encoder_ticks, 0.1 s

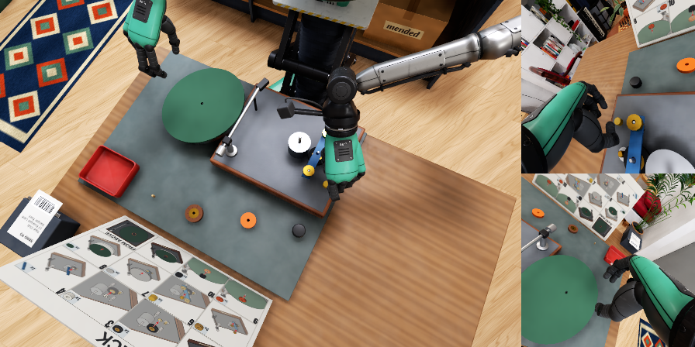R joints 103 75 -75 133 -108 86 -119, 441 -229 1050, -1 0 -100, 100 -8 -1, 48, tips 15 15 125, 24 79 126, 7 79 125, -10 40 66, -21 39 59. L joints 126 44 -125 116 -120 76 -73, 532 190 940, 7 3 -100, -86 -50 -7, 14, tips 17 -26 106, 17 -68 107, 6 -44 74, -10 -40 66, -22 -39 60. Torso joints 231. Base. Camera 745 163 1588, -25 -18 -95, -40 92 -6
3219,2900,1190,3560,816,3028,699,48,15,15,125,24,79,126,7,79,125,-10,40,66,-21,39,59,3485,2554,624,3372,678,2912,1222,14,17,-26,106,17,-68,107,6,-44,74,-10,-40,66,-22,-39,60,231,0,0,2048

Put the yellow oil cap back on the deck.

3219,2900,1190,3559,816,3029,699,49,15,15,125,24,79,126,6,80,125,-10,40,66,-21,39,59,3460,2553,611,3370,647,2899,1241,15,17,-26,106,17,-68,107,6,-44,74,-10,-40,66,-21,-39,60,231,0,0,2048
